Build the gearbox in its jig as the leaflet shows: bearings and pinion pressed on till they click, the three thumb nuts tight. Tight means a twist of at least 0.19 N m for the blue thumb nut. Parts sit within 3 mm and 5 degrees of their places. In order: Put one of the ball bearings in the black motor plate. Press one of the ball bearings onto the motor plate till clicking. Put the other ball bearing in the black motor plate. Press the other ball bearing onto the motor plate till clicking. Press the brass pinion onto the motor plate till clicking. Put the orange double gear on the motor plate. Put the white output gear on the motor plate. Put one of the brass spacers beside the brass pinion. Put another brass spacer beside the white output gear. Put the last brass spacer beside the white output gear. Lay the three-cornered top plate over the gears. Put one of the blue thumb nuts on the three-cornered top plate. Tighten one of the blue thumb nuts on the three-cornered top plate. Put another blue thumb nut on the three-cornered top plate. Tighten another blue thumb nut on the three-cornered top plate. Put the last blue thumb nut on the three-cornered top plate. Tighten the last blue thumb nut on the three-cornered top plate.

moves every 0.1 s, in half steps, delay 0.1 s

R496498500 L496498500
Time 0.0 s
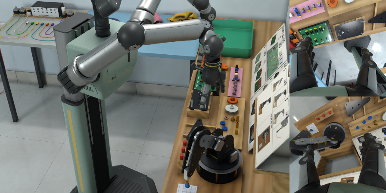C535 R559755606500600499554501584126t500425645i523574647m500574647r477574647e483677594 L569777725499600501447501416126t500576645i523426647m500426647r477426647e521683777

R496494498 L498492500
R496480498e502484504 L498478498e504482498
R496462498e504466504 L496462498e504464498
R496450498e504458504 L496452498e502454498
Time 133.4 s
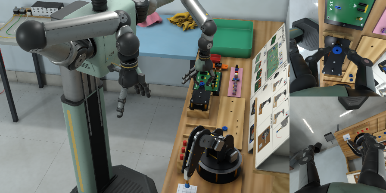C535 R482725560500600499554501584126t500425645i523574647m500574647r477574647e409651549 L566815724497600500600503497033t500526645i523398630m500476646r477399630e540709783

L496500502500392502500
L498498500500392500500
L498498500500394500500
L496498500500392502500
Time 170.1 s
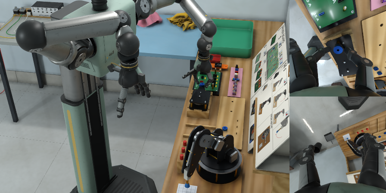C535 R482725560500600499554501584126t500425645i523574647m500574647r477574647e409651549 L565816724498600502577503436034t500527645i523399630m500475646r477397629e539714783

Lt500498500i500498498m500501500
Lt500494500m500505500
Lm500508500
Lt500495500m500509500
Lt500495500m500504500
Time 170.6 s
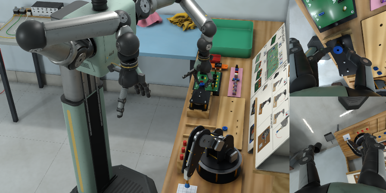C535 R482725560500600499554501584126t500425645i523574647m500574647r477574647e409651549 L565816724498600502577503436027t500523645i523401632m500479646r477397629e539714783

Lt500499500m500501500
Lt500492497i500498498m500511496r500502501
Lt500484494i500501501m500523490r500505504
Lt500479490i500504503m500531484r500506505
Li500506504r500506505
Lt500479491i500506505m500530485r500506505
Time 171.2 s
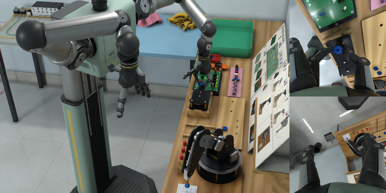C535 R482725560500600499554501584126t500425645i523574647m500574647r477574647e409651549 L565816724498600502577503436019t500520645i523403634m500483646r477401632e539714783

Li500507504r500507505
L496496500500502500500i500507504r500507504
L496496500500506500500i500507504r500507504
L498496500500512500500i500507504r500507504
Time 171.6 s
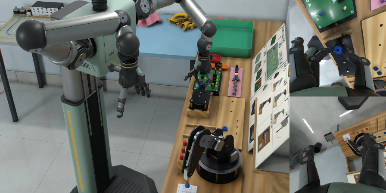C535 R482725560500600499554501584126t500425645i523574647m500574647r477574647e409651549 L565816724498600502577503436018t500519644i523412640m500483646r477409638e539714783

L498496500500518498500i500507504r500507504
L498496500500522498500i500506503r500507504
L496496500500526500500r500507503
L496498500500528500500
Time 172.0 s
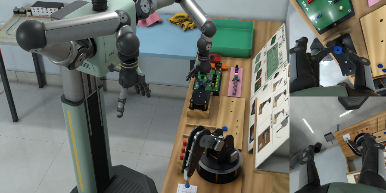C535 R482725560500600499554501584126t500425645i523574647m500574647r477574647e409651549 L565816724498600502567503426019t500520645i523420644m500483646r477418643e539714783

L498498500500530498500i500502501
L500496502500528498500
L502498504500516500500
hold
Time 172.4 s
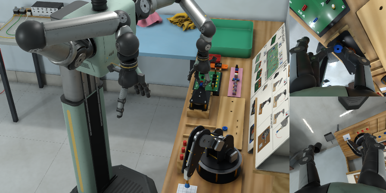C535 R481725560500600499554501584126t500425645i523574647m500574647r477574647e409651549 L564816724499600502552503415018t500519644i523422645m500484646r477422645e539714783

hold
Lt500485494m500523490
Lt500495498m500508497
Lt500501500m500500501
Lm500499500
Lt500501500
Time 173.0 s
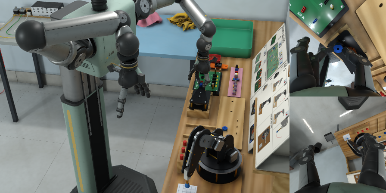C535 R482725560500600499554501584126t500425645i523574647m500574647r477574647e409650549 L564816724498600502550503413020t500520645i523422645m500482646r477422645e539714783

Lm500500499
Lt500502500i500498499m500498499r500498499
Lt500507500i500491495m500494500r500491495
L498498500t500508500i500486492m500492500r500486493
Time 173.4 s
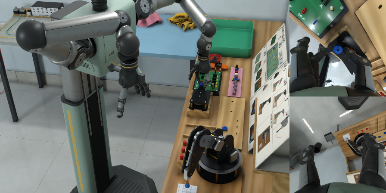C535 R482725560500600499554501584126t500425645i523574647m500574647r477574647e409651549 L565816724499600502550503413024t500522645i523422645m500480646r477422645e539714783

Lt500506500i500486492m500495500r500482489
Lt500502500i500487491r500486491
Li500489492r500489492
Li500491493r500493495
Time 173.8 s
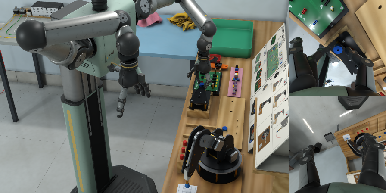C535 R482725560500600499554501584126t500425645i523574647m500574647r477574647e409651549 L565816724499600502550503414037t500528645i523407637m500474646r477405635e539714783

Lr500496497
hold
Li500499499
Li500499499
L498498500500494498500t500498500m500501500
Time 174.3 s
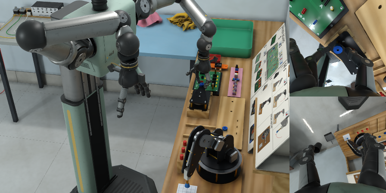C535 R482725560500600499554501584126t500425645i523574647m500574647r477574647e409651549 L565816724499600502550503414037t500528645i523398630m500474646r477398630e539714783

L498498500500460500500t500497499m500503499
L498498502500430502500t500493498i500504503m500510497r500502502
L498498500500448500500t500499500i500500499m500501500r500500499
L498498500t500496499i500501501m500505499r500501500
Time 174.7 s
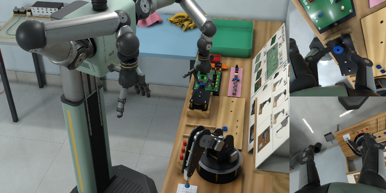C535 R482725560500600499554501584126t500425645i523574647m500574647r477574647e409651549 L565816724498600502576503435028t500524644i523400631m500479645r477398630e539714783

Lt500502501i500497498m500496502r500498498
hold
Lt500500501m500498501r500496496
Lt500496501m500504501
hold
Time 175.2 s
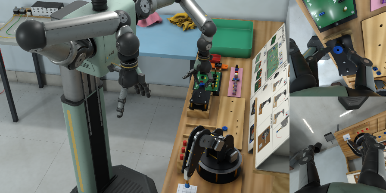C535 R482725560500600499554501584126t500425645i523574647m500574647r477574647e409651549 L565816724498600502577503437031t500525645i523397629m500477646r477400632e539714784

Lt500495500m500505500
Lt500494500m500506500
L498498502t500495499m500507498
Lt500488495i500503503m500518492r500498499
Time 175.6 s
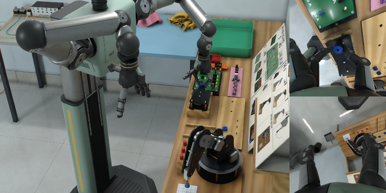C535 R482725560500600499554501584126t500425645i523574647m500574647r477574647e409651549 L565816724498600502577503437022t500521645i523397629m500481647r477402633e539714784

Lt500481491i500506505m500528485r500502501
L498498500t500481491i500508506m500528486r500505504
Lt500480491i500507505m500528486r500506505
Li500506505m500529485r500507505
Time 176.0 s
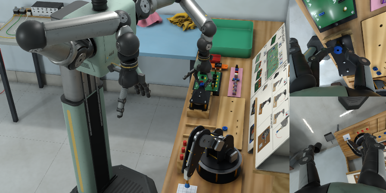C535 R482725560500600499554501584126t500425645i523574647m500574647r477574647e409651549 L565816724498600502577503437019t500519645i523403634m500483646r477403634e539714784

Li500507504r500506504
Li500507504
L498496500500506500500i500507504
L498496500500512500500i500507504r500497498
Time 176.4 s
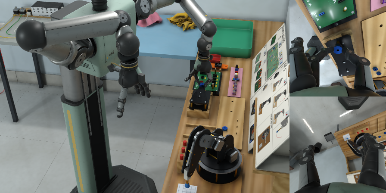C535 R482725560500600499554501584126t500425645i523574647m500574647r477574647e409651549 L565816724498600502578503437018t500519645i523411639m500483646r477414642e539714784

L498496500500518500500i500507504
L498496500500522500500i500507504
L498498500500526498500
L498498500500528498500
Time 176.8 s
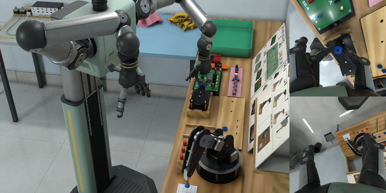C535 R482725560500600499554501584126t500425645i523574647m500574647r477574647e409651549 L565816724498600502570503428019t500520645i523419644m500483646r477414642e539714783

L498496500500528500500
L498496500500528500500
L496498498500518500500
hold
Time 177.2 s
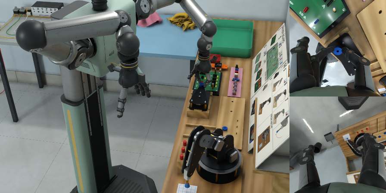C535 R482725560500600499554501584126t500425645i523574647m500574647r477574647e409651549 L566816725499600503554503416018t500519644i523421645m500484646r477414642e539714784

hold
L494496497500498500500t500485494m500522491r500498499
Lt500495498m500508497r500499500
Lt500501500m500500501
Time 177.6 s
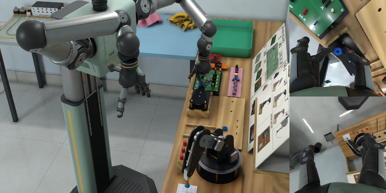C535 R482725560500600499554501584126t500425645i523574647m500574647r477574647e409651549 L566816725499600503552503415018t500519644i523421645m500484646r477414642e539714783

L494498499498502500500m500500499
Lt500501500m500500499
L496498498500502500500m500500499r500499500
Lt500502500i500498499m500497500r500498499
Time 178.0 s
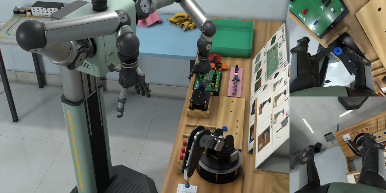C535 R482725560500600499554501584126t500425645i523574647m500574647r477574647e409651549 L565816725499600502552502414022t500522645i523421645m500482646r477415642e538714784

Lt500507499i500491495m500492500r500493495
Lt500508500i500486492m500491501r500488492
Lt500505500i500486492m500494500r500489492
L498496500i500487491r500491493
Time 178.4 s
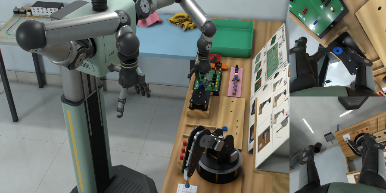C535 R482725560500600499554501584126t500425645i523574647m500574647r477574647e409651549 L565816724499600503551503414033t500526644i523414641m500476646r477409639e539714783

L498482500i500490492r500493494
L498464498500498500500
L504464478500492500500i500495496
L511476451500484500500r500496496e526536473
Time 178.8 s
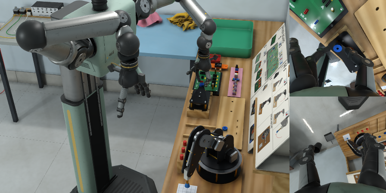C535 R482725560500600499554501584126t500425645i523574647m500574647r477574647e409651549 L565812724499600503552503414038t500528645i523401632m500473646r477401633e538712784

L516492432500478500500e540550454
L521504424500474500500e549544441
L521512422498472500500e552528433
L525512407498468500500e559520420
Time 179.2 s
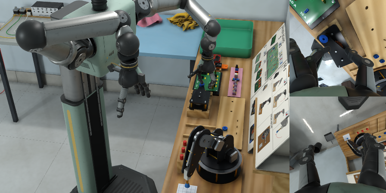C535 R482725560500600499554501584126t500425645i523574647m500574647r477574647e409650549 L569810711499600502564502423038t500528645i523398630m500473646r477401633e546721775

L528514393498462500500e563516404
L529516385500460500500i500500499e562506394
L531516381500460500500e559492384
L531516383500462498500i500499499e551482381
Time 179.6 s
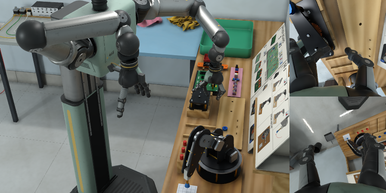C535 R482725560500600499554501584126t500425645i523574647m500574647r477574647e409650549 L576813688498600501583502444038t500528645i523398630m500473646r477401633e559724755

L531516386498462498500e541476382
L528526397498464498500e527486387
L524538413500468498500e512510398
L513548445500480498500
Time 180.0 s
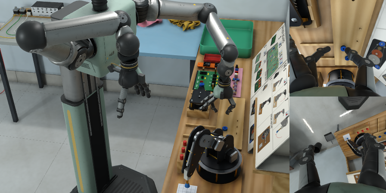C535 R482725560500600499554501584126t500425645i523574647m500574647r477574647e409651549 L584818663499600501595501470038t500528645i523397629m500473646r477401633e568720730

L504548478
L500530498498498500500
hold
L498500502
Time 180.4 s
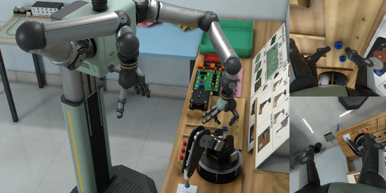C535 R482725560500600499554501584126t500425645i523574647m500574647r477574647e409650549 L586828655500600501598501479038t500528645i523397629m500473646r477401633e568725720

hold
hold
L500508498500502498500
L500518496
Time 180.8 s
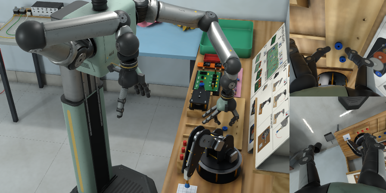C535 R482725560500600499554501584126t500425645i523574647m500574647r477574647e409650549 L586828655500600500598500479038t500528645i523397629m500473646r477401633e568725720

L500524498
L500522498
L498516500
L498508502
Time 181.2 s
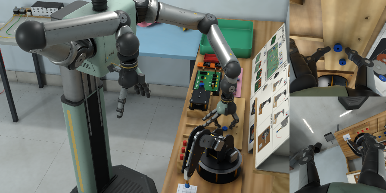C535 R482725560500600499554501584126t500425645i523574647m500574647r477574647e409650549 L586833654500600500598500478038t500528645i523397629m500473646r477401633e568727718

hold
hold
hold
Lt500497500m500502500
L500498504t500494500m500506500
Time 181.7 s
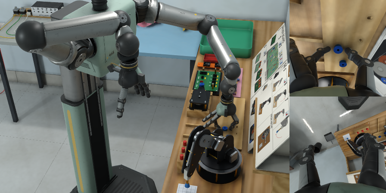C535 R482725560500600499554501584126t500425645i523574647m500574647r477574647e409650549 L586834655500600500598500478038t500528645i523397629m500473646r477401633e567728718

Lt500490500m500509500
L498498502t500490500m500511500
Lt500497499i500501501m500504499r500497497
Lt500492497i500505504m500512496r500499499
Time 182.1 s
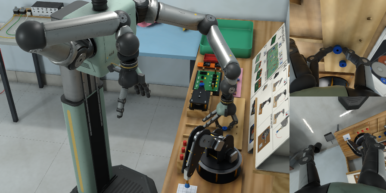C535 R482725560500600499554501584126t500425645i523574647m500574647r477574647e409650549 L586834655500600500598500478022t500520645i523397629m500481647r477402633e567728718

Lt500487494i500506505m500521491r500502502
Lt500485494i500506505m500522491r500504503
Lt500485495i500506505m500522491r500505504
Li500506505r500505504
